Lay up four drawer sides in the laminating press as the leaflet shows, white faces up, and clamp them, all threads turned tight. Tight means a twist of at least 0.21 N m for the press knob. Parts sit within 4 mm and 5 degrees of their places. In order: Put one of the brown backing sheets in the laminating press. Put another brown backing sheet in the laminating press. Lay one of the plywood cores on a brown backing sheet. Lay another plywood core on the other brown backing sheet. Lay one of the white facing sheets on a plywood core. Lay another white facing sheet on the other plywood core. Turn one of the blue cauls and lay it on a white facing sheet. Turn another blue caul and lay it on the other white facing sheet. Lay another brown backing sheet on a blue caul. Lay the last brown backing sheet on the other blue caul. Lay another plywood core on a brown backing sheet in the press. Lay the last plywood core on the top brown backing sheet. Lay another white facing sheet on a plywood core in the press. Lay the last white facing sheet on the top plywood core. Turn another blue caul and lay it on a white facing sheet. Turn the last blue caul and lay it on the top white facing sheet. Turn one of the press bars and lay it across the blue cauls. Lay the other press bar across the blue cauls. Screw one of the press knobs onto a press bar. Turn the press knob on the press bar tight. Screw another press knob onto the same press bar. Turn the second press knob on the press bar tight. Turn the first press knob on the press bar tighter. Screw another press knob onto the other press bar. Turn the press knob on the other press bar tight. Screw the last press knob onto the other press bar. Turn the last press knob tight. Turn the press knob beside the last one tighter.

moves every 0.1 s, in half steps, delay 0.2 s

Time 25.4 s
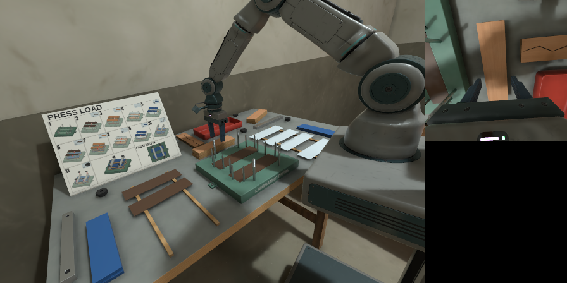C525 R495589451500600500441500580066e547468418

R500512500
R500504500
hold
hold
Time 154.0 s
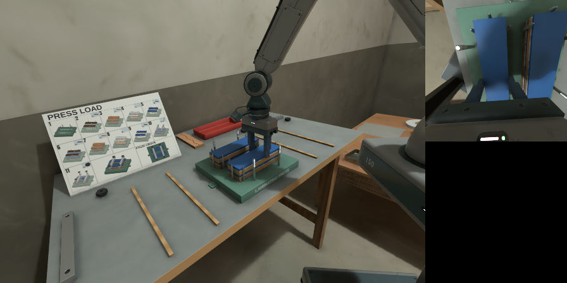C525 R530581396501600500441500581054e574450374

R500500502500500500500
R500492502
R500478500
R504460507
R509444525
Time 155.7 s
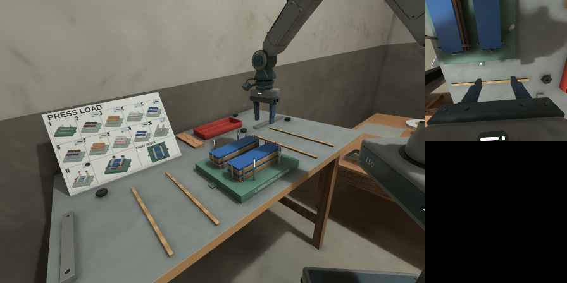C525 R545569443500600500441500581064e588452393

R534500603
R534500603
R535502605
R536502603
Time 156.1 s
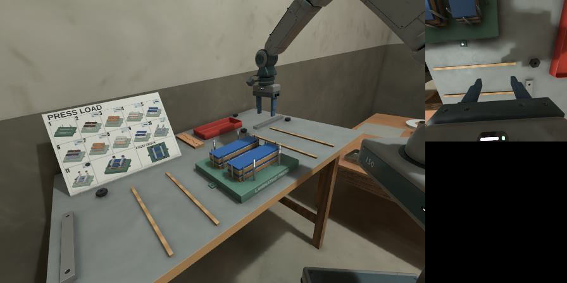C525 R552569464500600499440501580064e591460404

R536500603
R534500603502500502500
R534504603
R534508603
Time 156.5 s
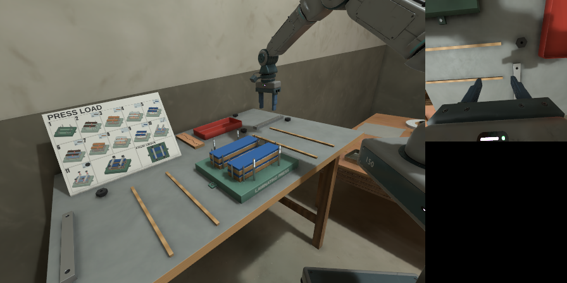C525 R560569486500600499440501580064e594471416

R532522593
R527546578
R518564554
R508574529
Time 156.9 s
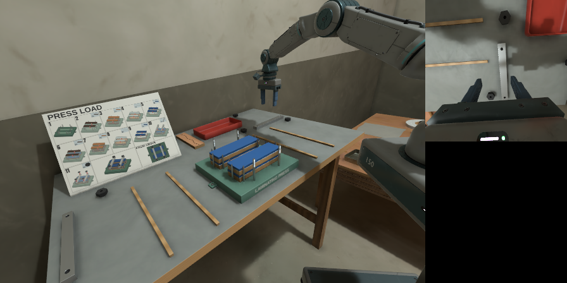C525 R566571507500600500440500580064e596489427

R502564510
R500548502
R500528500
hold
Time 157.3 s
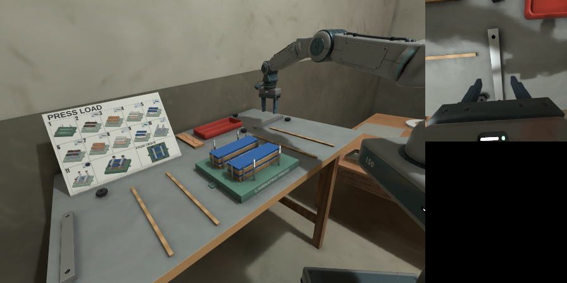C525 R569584514500600500440500580064e596505433

hold
hold
hold
R498510500500500500473
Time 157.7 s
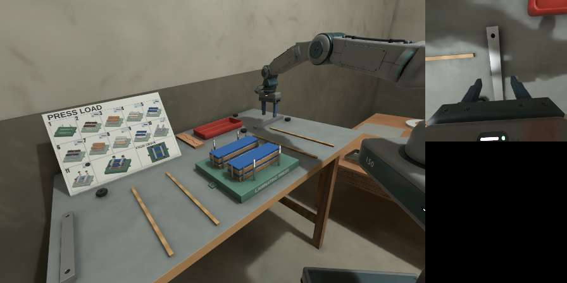C525 R569588514500600500440500580064e596507434

R498522500
R498532502
R500532502
R500530500
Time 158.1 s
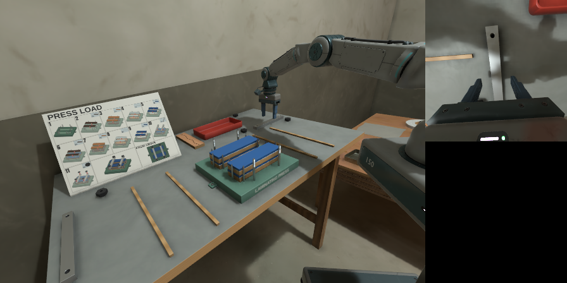C525 R569591514500600500440500580064e596509434

R500528500
R500522500
R500516500
hold
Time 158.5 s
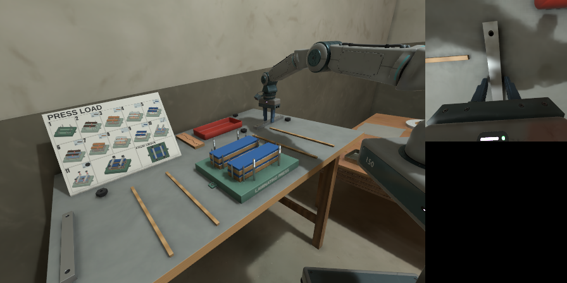C525 R569597515500600500440500580037e596513434

hold
hold
hold
R500500500500500500478
hold
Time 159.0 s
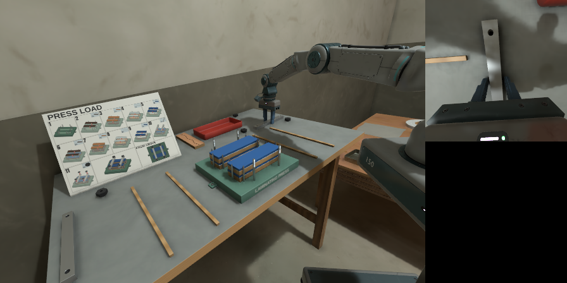C525 R569598515500600500440500580037e596515435

hold
hold
R500498500
R500484500
R500466500
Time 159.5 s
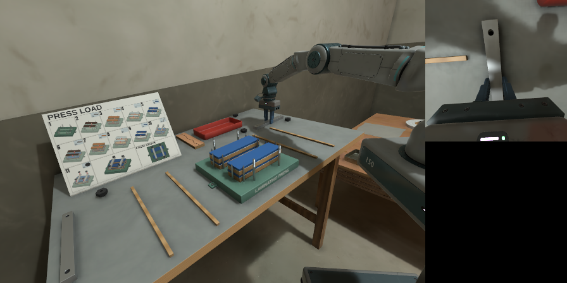C525 R569598515500600500440500580026e596515435

R500438500500510500500
R500418498500520500500
R497400497500530500500
R496398489500534500500
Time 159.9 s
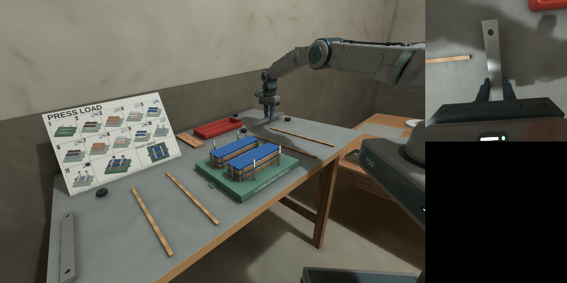C525 R569590515500600500444500583026e596511434

R490414471500538500500
R481434449500538498500
R472460424498538498500
R464478409498538500500
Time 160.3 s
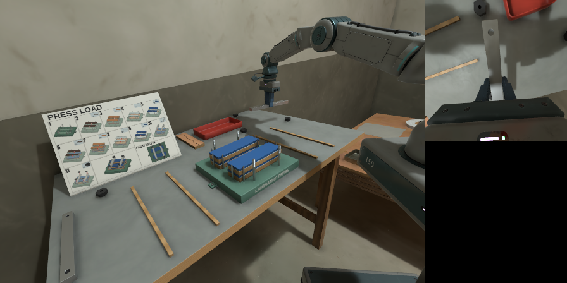C525 R567572511500600500466500594026e596496430

R462490400500538500500
R461494396500538500500e467420431
R461496394500536498500
R461498394498536498500
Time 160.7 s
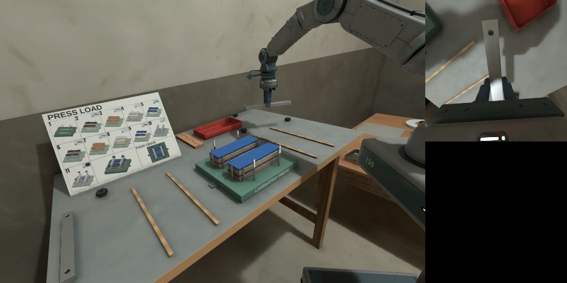C525 R560568492500600501493499600026e592476419

R461498396498536498500
R461496396500538500500
R459496394500536500500
R459496394500536500500
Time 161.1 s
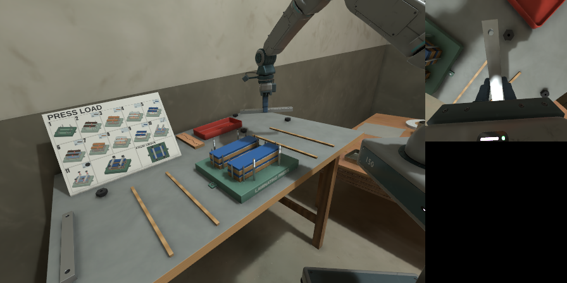C525 R552568470500600500520500598026e585464405

R461498396498536498500
R462498398500538498500
R461498396500538500500
R460498396500536500500
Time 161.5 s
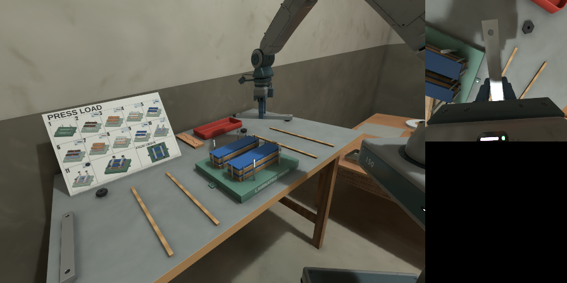C525 R544568449500600500545500589026e581455391

R461498396498536500500
R462498398498536498500
R466500407500534500500
R471502422500528500500
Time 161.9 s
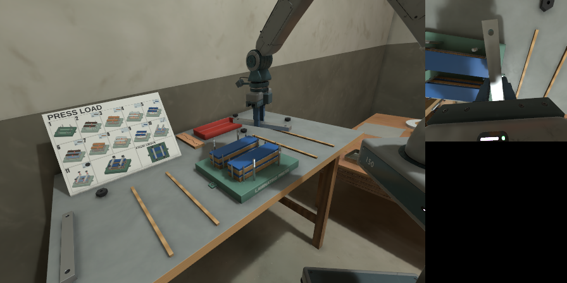C525 R536568427500600500567500574026e577450378

R481506449500520500500
R490508471500514498500
R496506489
hold
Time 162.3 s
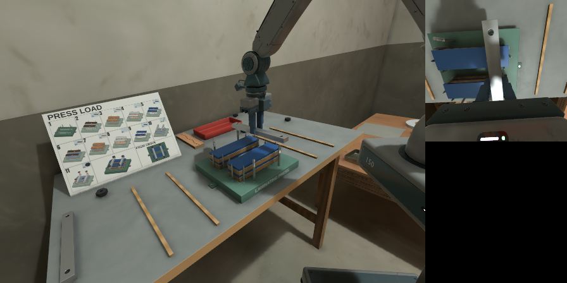C525 R531569413500600500580500561026e574448369

hold
hold
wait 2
R500502502
R501508504
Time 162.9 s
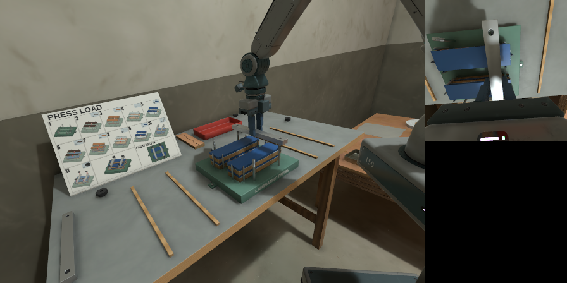C525 R530570412500600500581500559026e573449368

R501510504
R501510504
R500510502
R500510500
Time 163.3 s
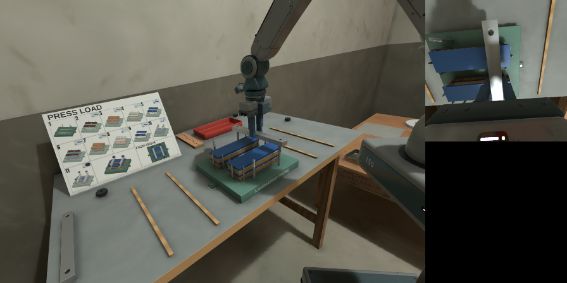C525 R530571413501600500581500559026e573449369

R500510500
R502510500
R502510500
R500510500
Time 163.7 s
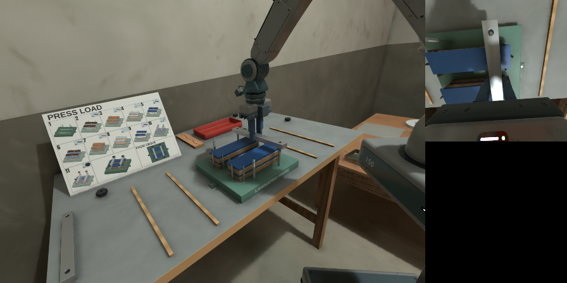C525 R530574413500600500581500559026e571451370

R500510500500500502500
R500510500
R502510500
R500510500
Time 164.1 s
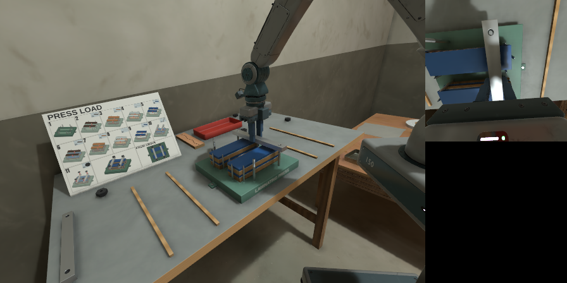C525 R530576413500600500581500559026e570452371

R500510500
R500508500
hold
hold
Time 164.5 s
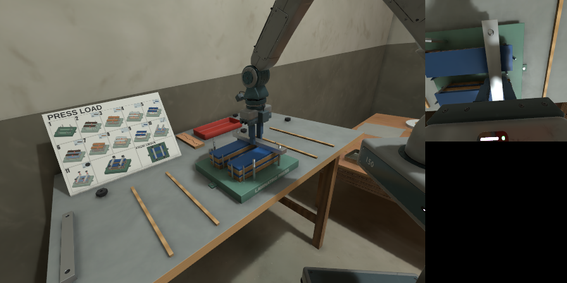C525 R530579413500600500581500559026e569453372

hold
R500502500498500498510
hold
hold
hold
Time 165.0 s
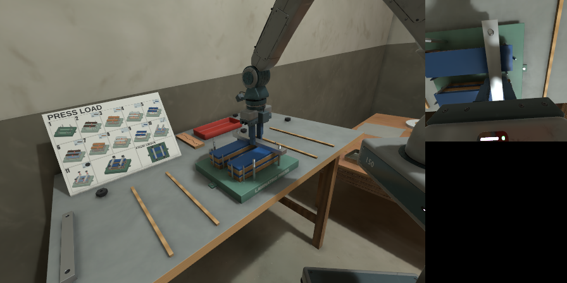C525 R530579413499600500581500559027e569453372

R502496500
R502484500
R500468500
R500450500
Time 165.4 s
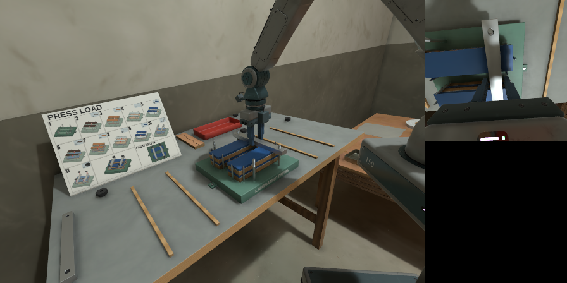C525 R530579413500600500581500559036e569453372

R500442500
R498450500
R498466500
R500484500
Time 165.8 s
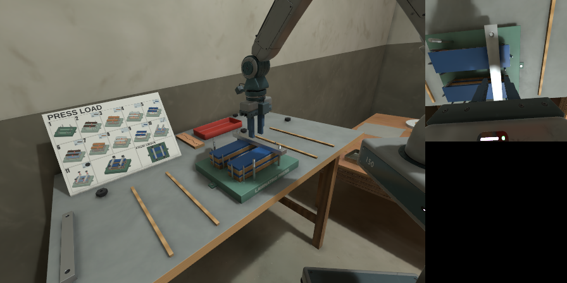C525 R531570413500600500581500559036e574449369

hold
hold
R500500500
B501500501
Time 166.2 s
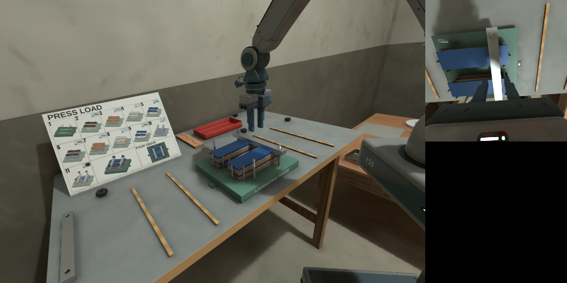C525 R531565413500600500581500559036e576447367

B505500507
B513500519
R498500498 B522501533
R495500497 B530501546
B538502556
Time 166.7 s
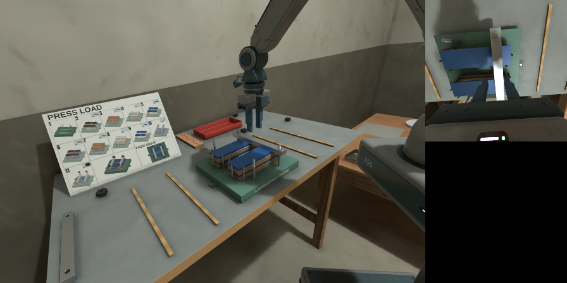C525 R528565411500600500580501560036e573447366

R498500498 B544503565
B550503573
B553504577
B555504580
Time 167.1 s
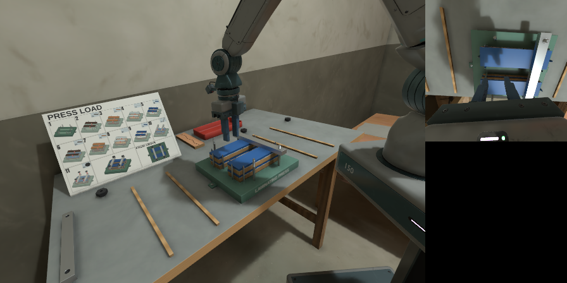C525 R503565394500600499569501572036e556447357

B555504582
R502500498 B554504578
B552504575
B548504570
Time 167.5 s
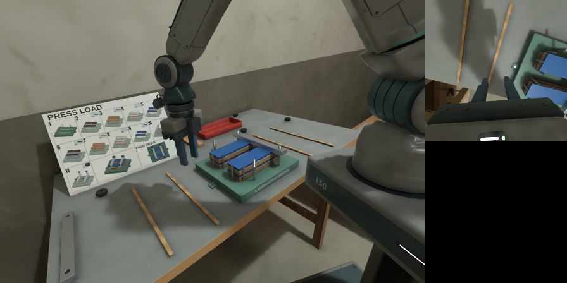C525 R472565362500600499551500586036e532447338

B543503561
B536502550
R501498504 B528502538
R501498504500500500500 B520501528
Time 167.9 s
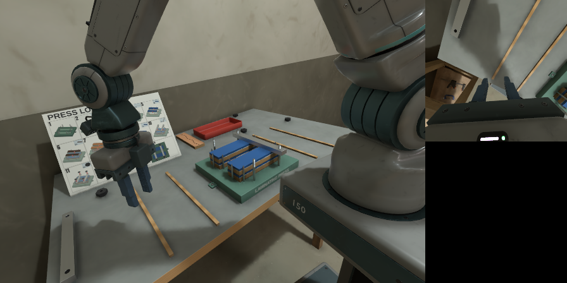C525 R452565328500600500532500595036e515447317

B511501515
R501500504
R501500504
hold
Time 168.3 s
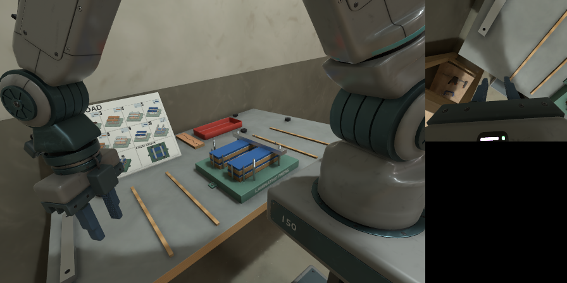C525 R445565312500600500524500597036e509447307

hold
hold
hold
R487500507500504500500 B500500500
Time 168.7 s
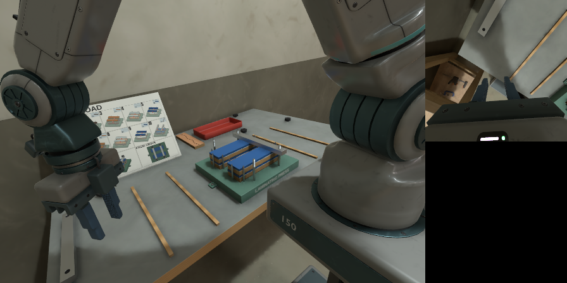C525 R445565313500600500524500597036e509447307

R470502514500510500500
R448504525500516500500
R431506533500522500500
R414506539500526500500
